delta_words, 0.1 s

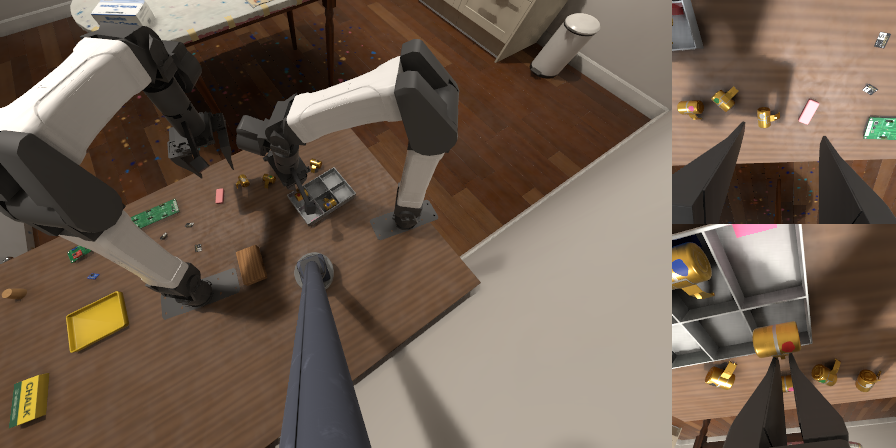R -114 566 333, -18 95 25, -82 0 -58, 11. L -297 466 325, 1 100 -4, -94 -1 -33, 75. Camera 619, 0 93 36, 100 0 0

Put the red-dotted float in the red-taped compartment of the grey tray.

R down 3 tipaway 0 close 2 L right 0
